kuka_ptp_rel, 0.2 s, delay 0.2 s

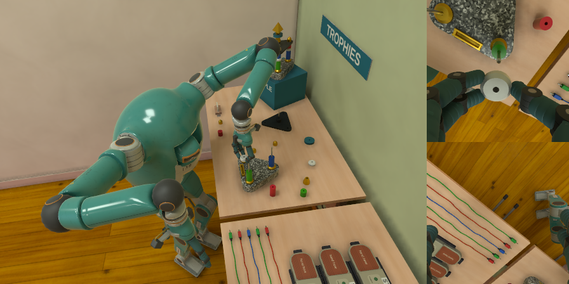R joints 113 99 -72 105 -69 101 42, 432 -382 307, 0 1 -100, -99 14 0, 126, tips 0 -75 146, 12 74 147, -12 74 147. L joints 136 59 -99 128 -69 70 65, 353 83 205, 0 0 -100, 91 -42 0, 25, tips 0 21 145, 12 -22 146, -12 -21 146. Torso joints 426. Base. Camera 791 -642 1056, -47 58 -66, 83 54 -11

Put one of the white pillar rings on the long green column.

L: PTP_REL {A1 -1.06, A2 1.21, A3 -0.67, A4 0.12, A5 -1.21, A6 -0.17, A7 -1.15}
L: GRIP(10.4)
